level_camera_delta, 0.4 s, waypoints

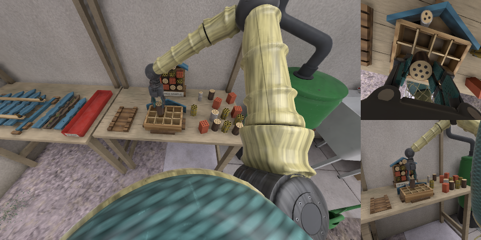R -147 559 624, 1 100 0, 100 -1 -8, 50. Head -26 49. Camera 735, 0 76 65, 100 0 0

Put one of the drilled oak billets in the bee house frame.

R496506498500499501490 E500500
